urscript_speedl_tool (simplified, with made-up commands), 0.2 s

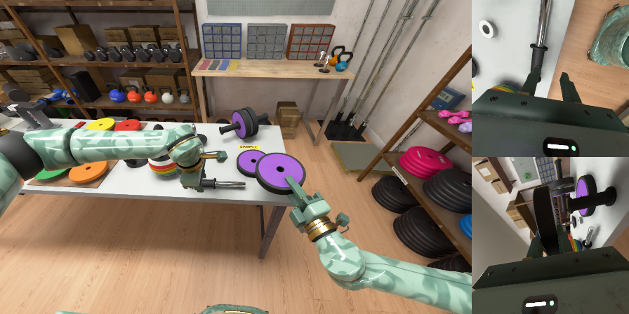R 153 393 283, -33 -1 94, 0 100 1, 26. L -116 449 330, 4 98 20, -5 20 -98, 41. Base. Head 4 45. Camera 546, 0 71 71, 100 0 0

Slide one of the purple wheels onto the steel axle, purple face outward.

right: speedl(in_tool([0.000, 0.000, 0.000, 0.00, 0.00, 0.00]), a=5)
right: rq_move(219)
left: speedl(in_tool([-0.032, -0.067, 0.070, 0.00, 0.00, 0.00]), a=5)
left: rq_move(160)
set_base([0.000, 0.000, 0.00])
set_head([0.00, 0.00])
